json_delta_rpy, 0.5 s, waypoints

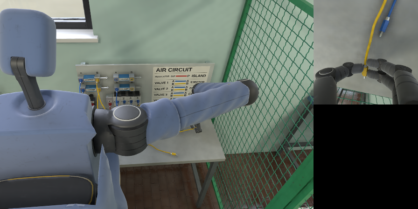R 653 -707 41, 3 -13 -99, 98 21 0, 6, tips 0 -16 158, 15 10 160, -15 14 160. Base. Camera -428 -253 1289, 73 -11 -68, -11 -99 5

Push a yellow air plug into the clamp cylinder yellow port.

{"arm": {"position": {"x": 4.5, "y": 16.4, "z": 86.9}, "rotation": {"roll": 0.0, "pitch": 0.3, "yaw": 0.0}, "grip": 0.00, "thumb": {"thumb_x": 0.0, "thumb_y": 5.8, "thumb_z": -2.3}, "index": {"index_x": 0.0, "index_y": -5.5, "index_z": -2.4}, "middle": {"middle_x": 0.0, "middle_y": -5.0, "middle_z": -1.9}}}
